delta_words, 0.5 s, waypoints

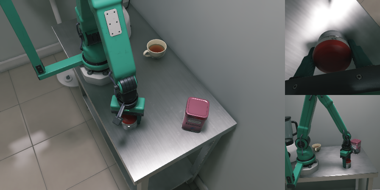R -41 786 441, 0 100 0, -99 0 11, 61. Camera 815, 1 82 58, 100 -1 0

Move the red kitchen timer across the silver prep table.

R up 25 close 16
